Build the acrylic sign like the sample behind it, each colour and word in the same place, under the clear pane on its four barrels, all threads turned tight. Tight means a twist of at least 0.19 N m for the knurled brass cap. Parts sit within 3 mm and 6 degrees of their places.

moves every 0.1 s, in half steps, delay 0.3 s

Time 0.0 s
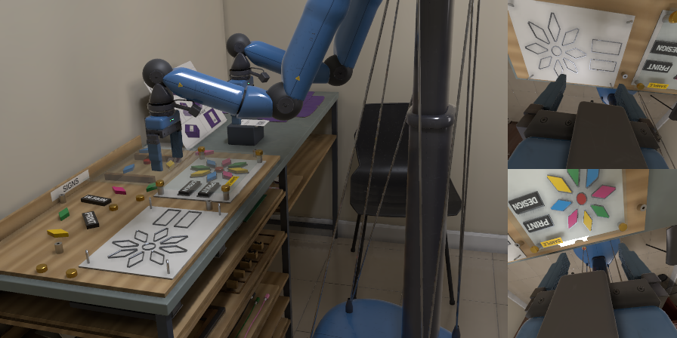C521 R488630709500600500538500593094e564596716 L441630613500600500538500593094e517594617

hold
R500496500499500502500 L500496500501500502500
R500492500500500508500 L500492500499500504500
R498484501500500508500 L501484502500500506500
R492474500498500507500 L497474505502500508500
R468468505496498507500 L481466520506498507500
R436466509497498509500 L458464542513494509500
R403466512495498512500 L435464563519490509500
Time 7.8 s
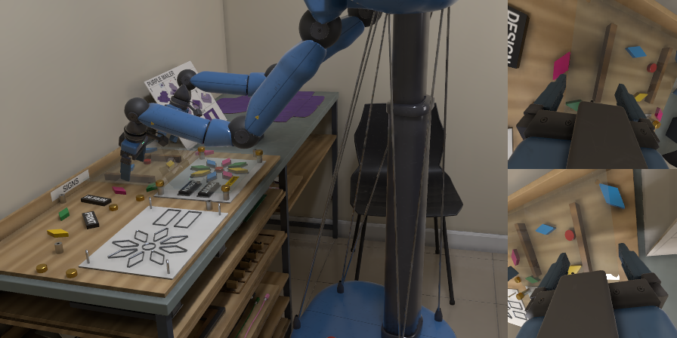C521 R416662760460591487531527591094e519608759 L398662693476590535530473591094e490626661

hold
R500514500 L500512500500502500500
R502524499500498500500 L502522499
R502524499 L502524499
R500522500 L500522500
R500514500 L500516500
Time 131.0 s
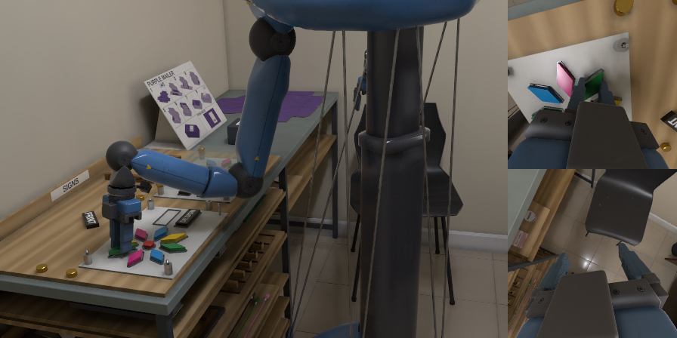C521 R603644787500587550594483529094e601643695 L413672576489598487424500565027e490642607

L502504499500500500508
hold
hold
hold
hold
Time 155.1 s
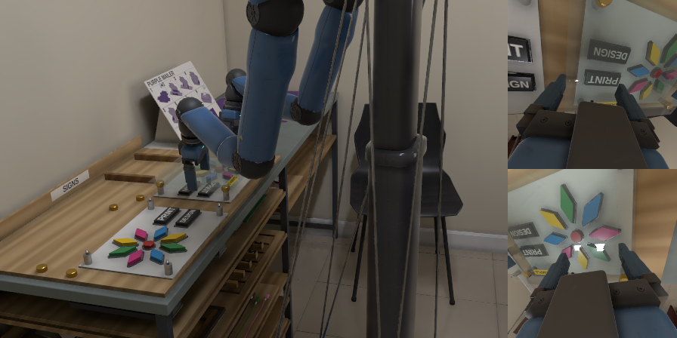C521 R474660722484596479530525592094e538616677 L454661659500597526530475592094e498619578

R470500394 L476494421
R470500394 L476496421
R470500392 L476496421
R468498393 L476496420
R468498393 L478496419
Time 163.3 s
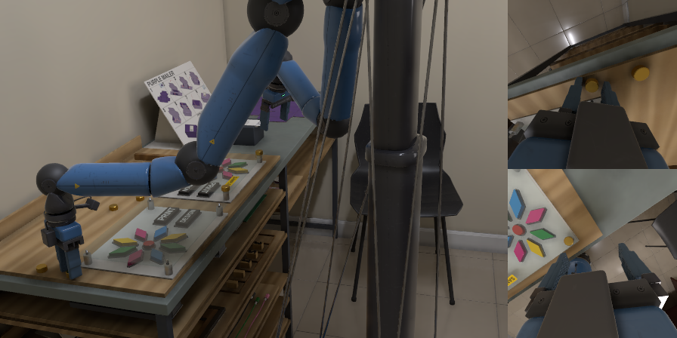C521 R513644738488597522567491574094e555622662 L387675555500600500434500575038e467610556

hold
hold
hold
L502496499
L502486499501500502492
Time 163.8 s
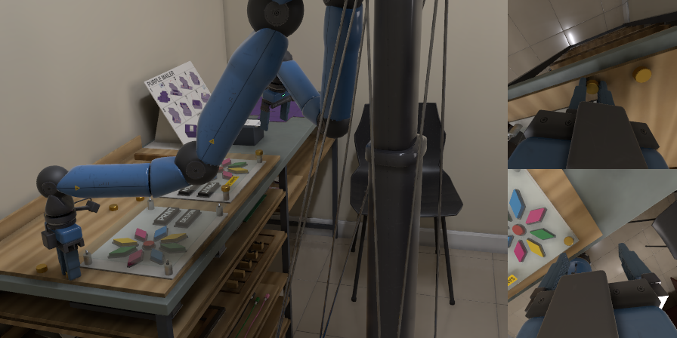C521 R513644738488597522567491574094e555622662 L387676555500600500434500575024e467610556

L502474499
L506448500
L518426499
L549432496
L581454490
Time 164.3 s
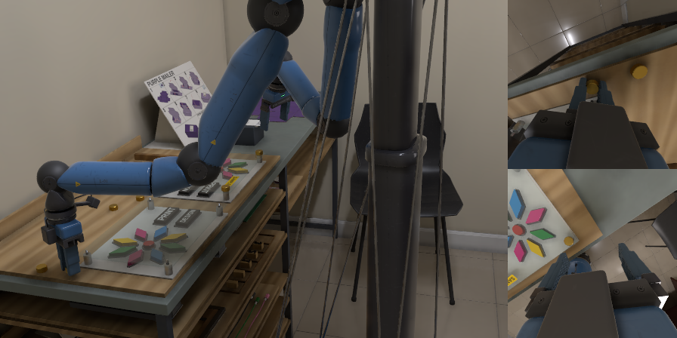C521 R513644738488597522567491574094e555622662 L387672555499600500434499575024e468611556

L609478488
L626494487
L632500488
L632502488
L628504487
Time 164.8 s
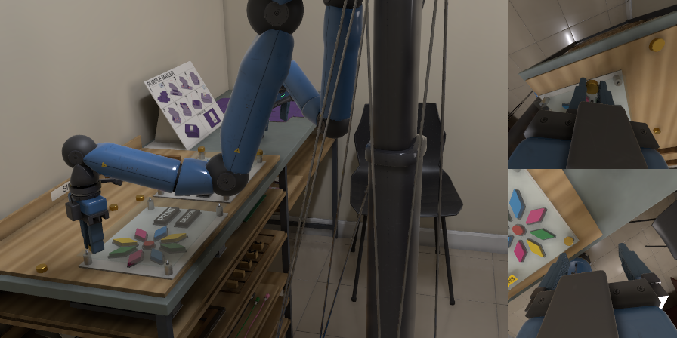C521 R513644738488597522567491574094e555622662 L407659553499600500434499575024e482617555

L616508488
L585518491
L553528495
L522526498499500498500
L506518500
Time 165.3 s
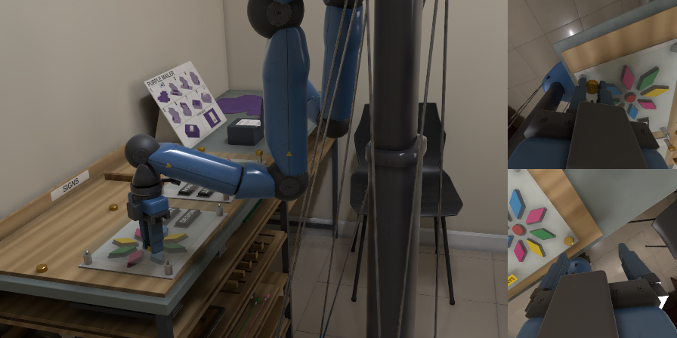C521 R513644738488597522567491574094e555622662 L440660551499600500434499575024e515623556

hold
hold
hold
L500504500
L500508500
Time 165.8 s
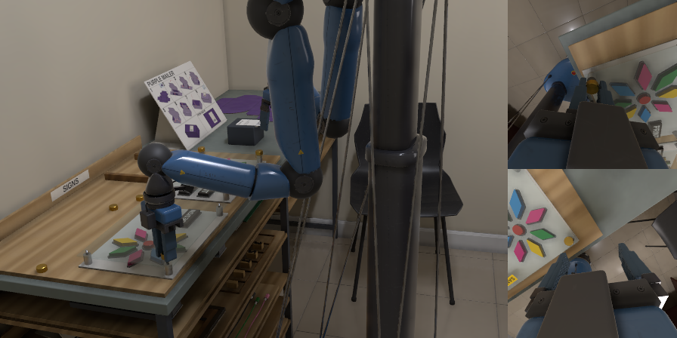C521 R513644738488597522567491574094e555622662 L445664550500600500434500575024e523622557

L500510500
L500508500
hold
hold
L500500500500500500510
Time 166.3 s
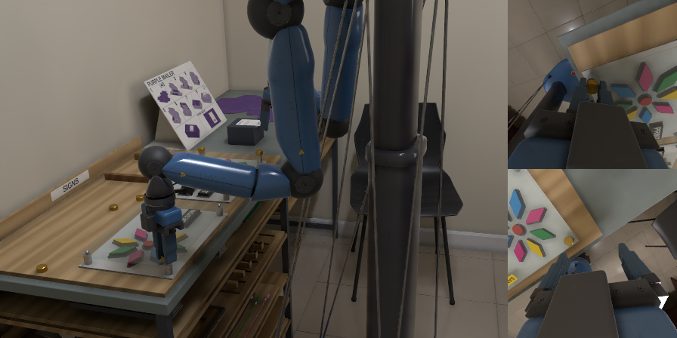C521 R513644738488597522567491574094e555622662 L445666550500600500434500575024e523622557

L500500500500500500508
hold
hold
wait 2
L500496500
L500488500
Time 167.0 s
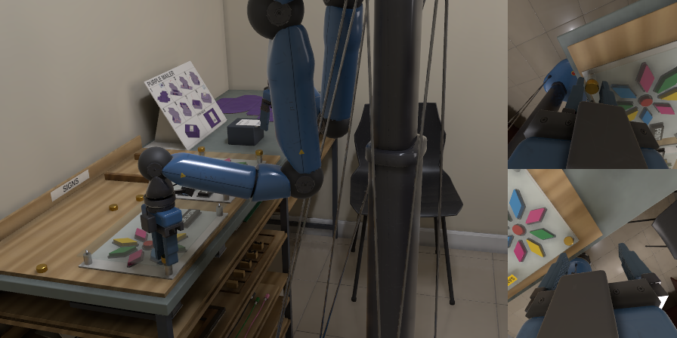C521 R513644738488597522567491574094e555622662 L445667550500600500434500575032e523622557

L500478500
L496468501
L486464502
L456476507499500502500
L424490512497500503506
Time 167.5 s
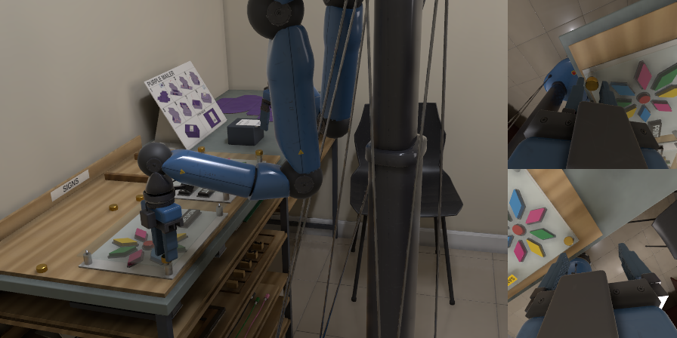C521 R513644738488597522567491574094e555622662 L445663550500600500434500575032e523622557

L398498516495500506500
L382500519495500506500
L375500521495500506500
L375498521496500507500
L375498521494500508500
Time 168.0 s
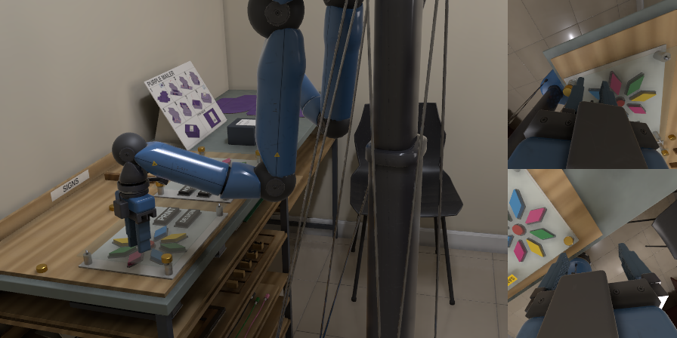C521 R513644738488597522567491574094e555622662 L426659553497600497434500575037e508622556

L375498521494500508500
L375498521496500507500
L377502520496500507500
L388510517496500507500
L407520516496500507500
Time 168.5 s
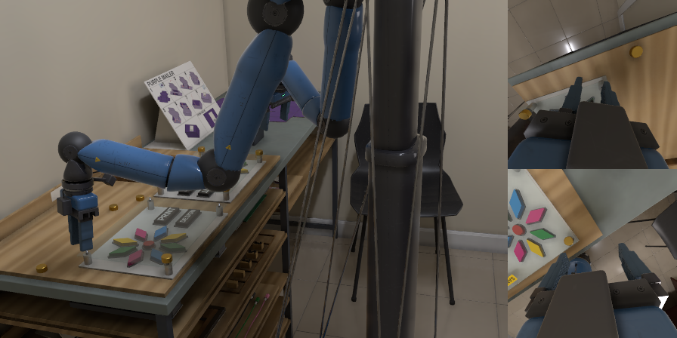C521 R513644738488597522567491574094e555622662 L391659558492599492434500575038e478616558

L440534510
L472542504
L492534500
L499520498
hold
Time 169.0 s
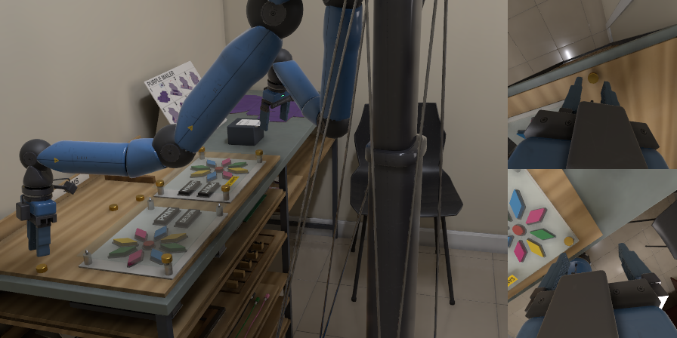C521 R513644738488597522567491574094e555622662 L367665562488599489434500575038e455602561

hold
L500500500
hold
L500502500
L500512500
L500524500
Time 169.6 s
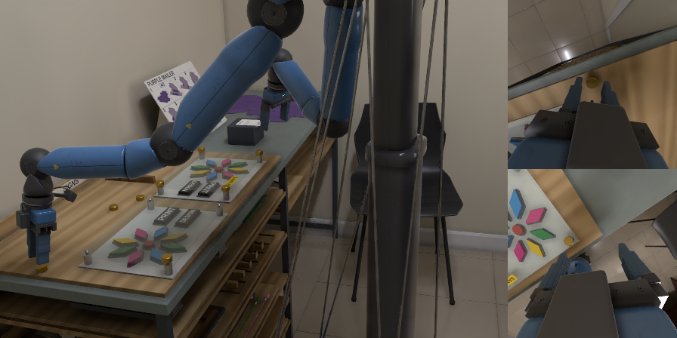C521 R513644738488597522567491574094e555622662 L367668562487599489434500575038e453600561

L501526502
L500522500
L500516500
L500510500
hold
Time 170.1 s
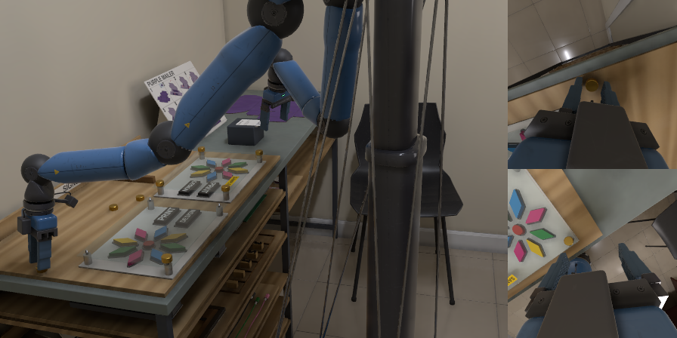C521 R513644738488597522567491574094e555622662 L367673562487599489434500575038e452600562

hold
L502498499498500501480
hold
L500500500500500500500
hold
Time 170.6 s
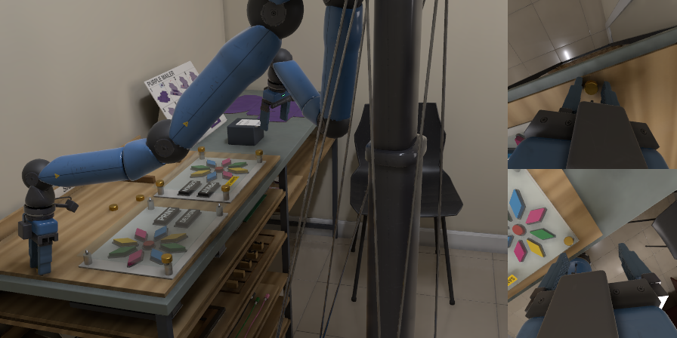C521 R513644738488597522567491574094e555622662 L366675562487599489434500575038e452599562

hold
hold
L500498500
L502488499500500500493
L502474499
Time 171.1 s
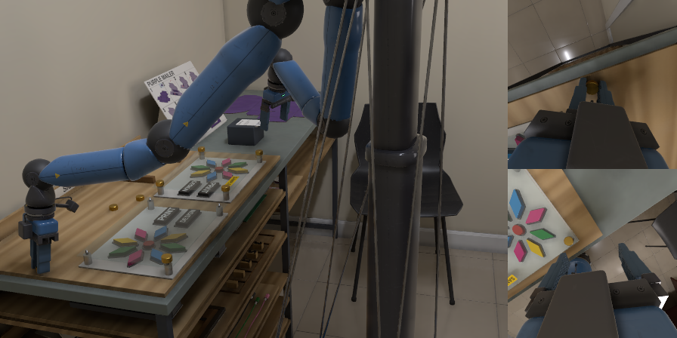C521 R513644738488597522567491574094e555622662 L366675562487598489434500575024e452599562

L506448500
L516426504
L546432507
L576452511
L598480514
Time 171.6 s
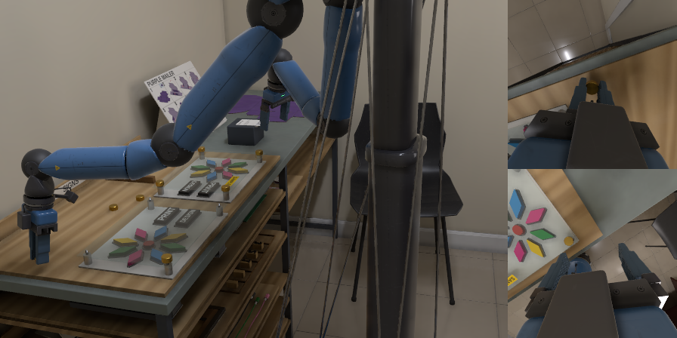C521 R513644738488597522567491574094e555622662 L367667562486598489434500575024e454601562

L601500516
L579518512
L550528506
L522526504
L504516501
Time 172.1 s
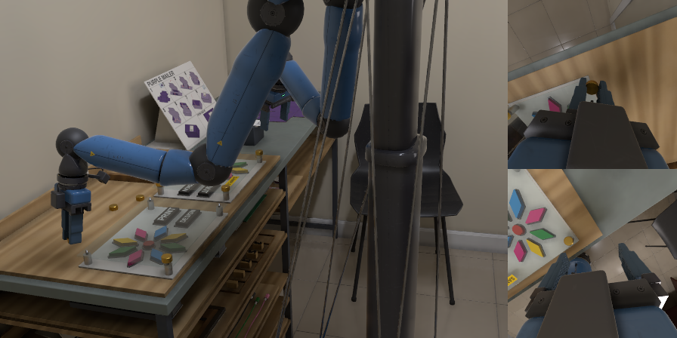C521 R513644738488597522567491574094e555622662 L389659566486598489434499575024e473614561

L500508500
hold
hold
hold
L502502499
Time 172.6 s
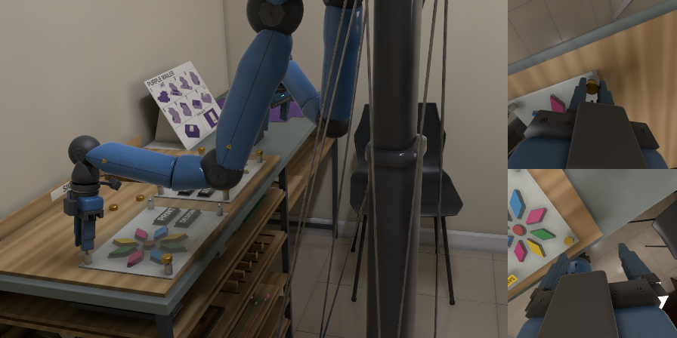C521 R513644738488597522567491574094e555622662 L393664567487598489434500575024e480616561

L502508499
L500508500
L500506500
hold
hold
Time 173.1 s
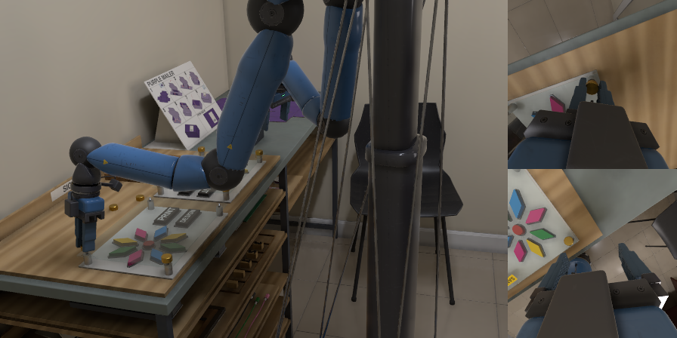C521 R513644738488597522567491574094e555622662 L394665567487598489434500575024e480616561

hold
L502498501500500500510
L502498501500500500508
hold
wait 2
L500500500
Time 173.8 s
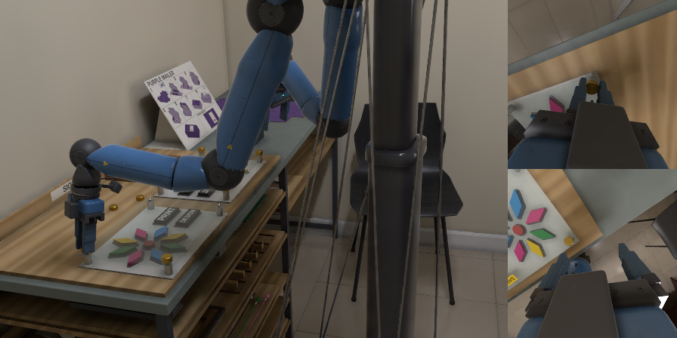C521 R513644738488597522567491574094e555622662 L394666567487598488434500575024e480616561

L499494498
L499484498
L499474502
L498466509500504500500
L499472532501514498500
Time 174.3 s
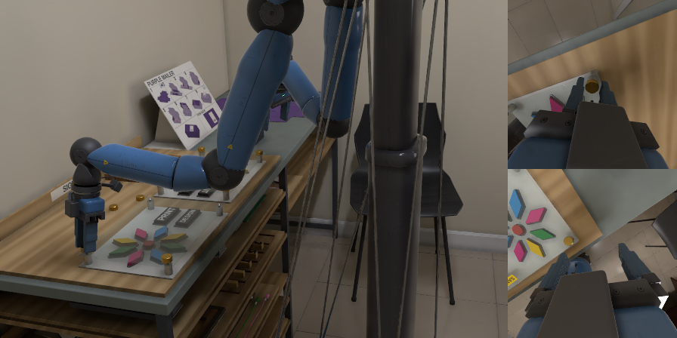C521 R513644738488597522567491574094e555622662 L394665567487598488434500575032e480616561

L501486565501528498500
L499496594501542496500
L498500618501554496500
L497500628501560498500
L499500630502560499500
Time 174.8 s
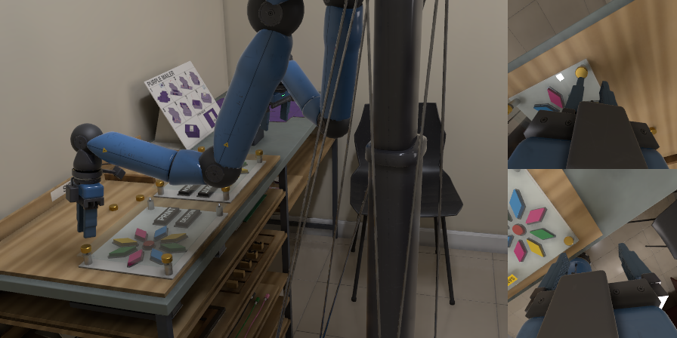C521 R513644738488597522567491574094e555622662 L394659577487599491446500584032e478616563

L499498630504558499506
L497498630504560499500
L497498628502560501500
L497500628501558504500
L497506622501556504500
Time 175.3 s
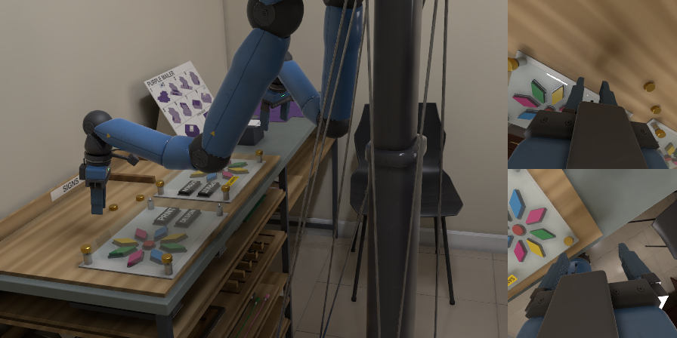C521 R513644738488597522567491574094e555622662 L392659612486599500499500600032e472611575

L497514609503550503500
L499524582503538503500
L499538546503522503500
L499540519501510502500
L499526502
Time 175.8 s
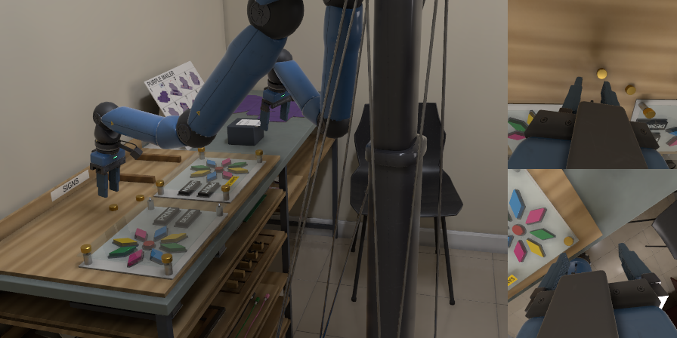C521 R513644738488597522567491574094e555622662 L391661645486599508549500587038e464600591

L499512498
L499504498
hold
hold
hold
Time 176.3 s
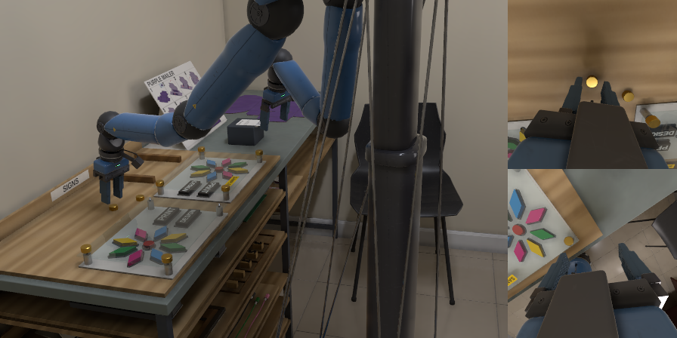C521 R513644738488597522567491574094e555622662 L391668649485599509555500583038e462596595

hold
L498500499
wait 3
L500512500
L498524501
L498526501
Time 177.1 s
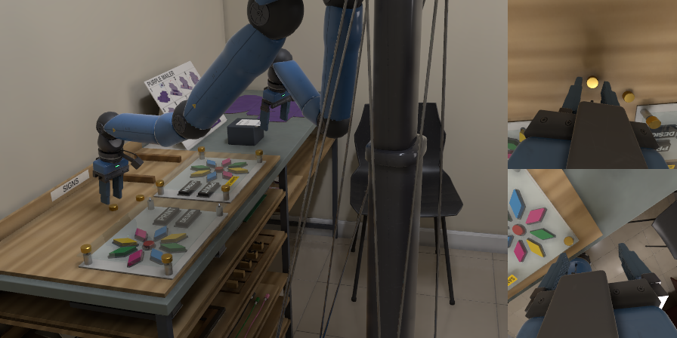C521 R513644738488597522567491574094e555622662 L391669649485598509555500584038e462596595

L500522500
L500516500
L500508500502500499480
L500504500
L502502499500500500500
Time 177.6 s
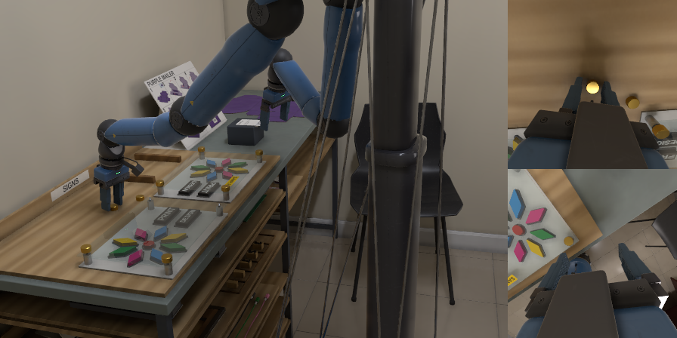C521 R513644738488597522567491574094e555622662 L390674649486599509555500584038e460594596

hold
hold
hold
L500498500
L500488500500500500492
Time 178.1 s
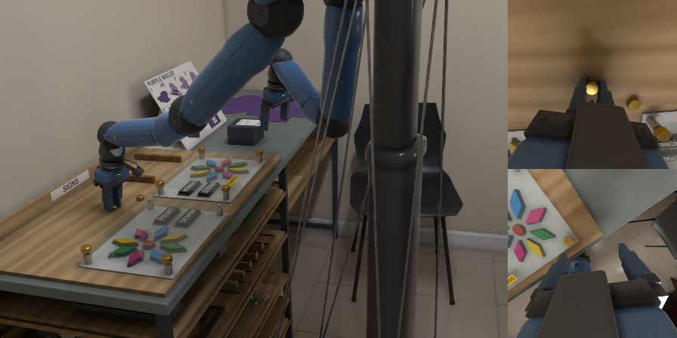C521 R513644738488597522567491574094e555622662 L391675649486598510555500584024e460594597

L500472500
L506446498
L518426497
L550432491
L580454487
L603480482
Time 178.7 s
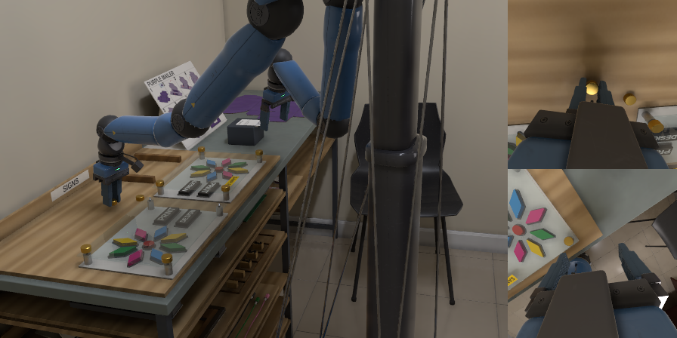C521 R513644738488597522567491574094e555622662 L391669649485598510555500584024e462596595

L607500480
L583518485
L552528491
L524526497
L506518500
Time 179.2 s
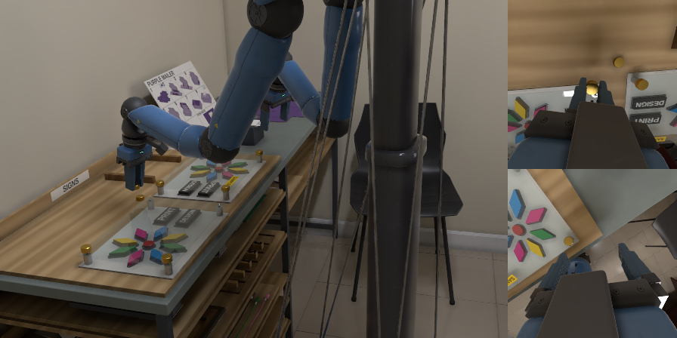C521 R513644738488597522567491574094e555622662 L412658645485598510555500584024e480611586

hold
hold
hold
hold
hold
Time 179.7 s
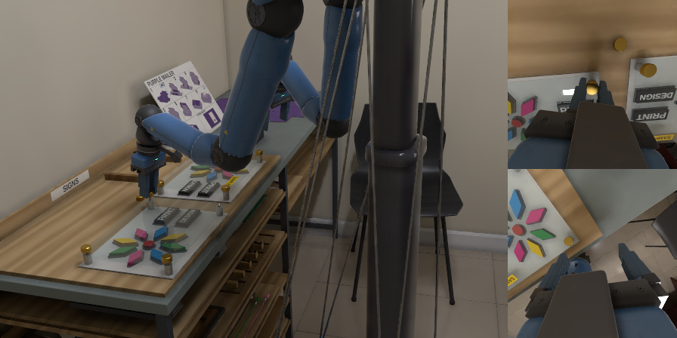C521 R513644738488597522567491574094e555622662 L419664644486598510555500584024e485614583

L500504500
L500510500
L500510500
L502506499
hold
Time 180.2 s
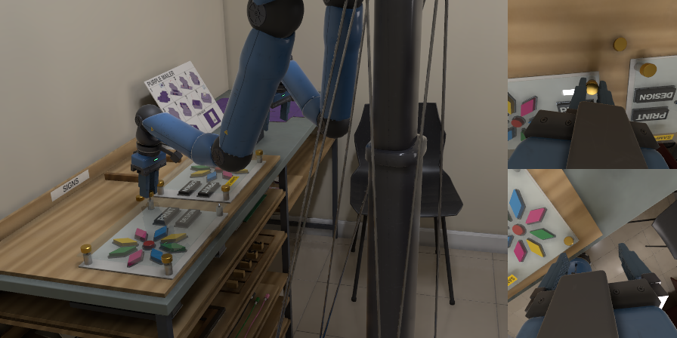C521 R513644738488597522567491574094e555622662 L419664644486598510555500584024e485614583

L500500500
hold
hold
L500500500500500500510
L500500500500500500508
hold
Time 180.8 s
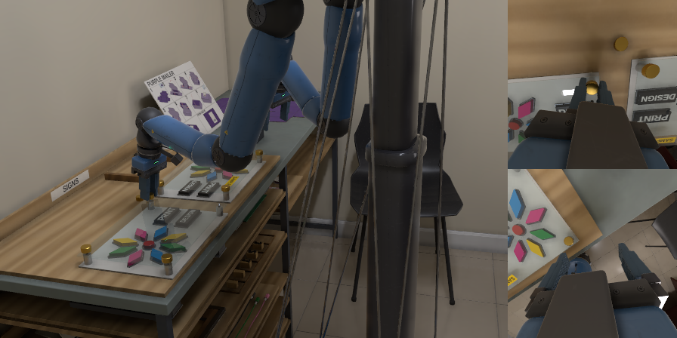C521 R513644738488597522567491574094e555622662 L419666644486598510555500584024e485614583

hold
L500494500
L500484500
L499474502
L496466507500498500500
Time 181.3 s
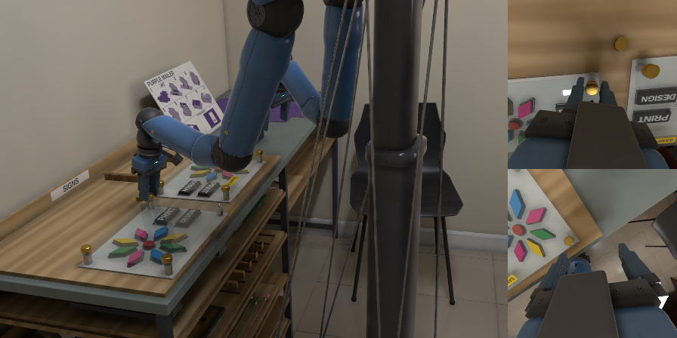C521 R513644738488597522567491574094e555622662 L419666644486598510555500584032e485614583

L487470525500490500500
L471486550500480500500
L459502571500474500500
L453514581500472500500
L464526567500476500506
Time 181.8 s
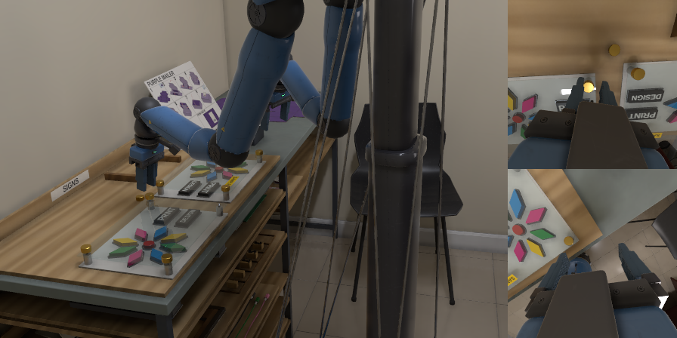C521 R513644738488597522567491574094e555622662 L417659648485598509550500586032e483612586

L479538540500484500500
L492538515
L499526502501498502500
L500514500
hold
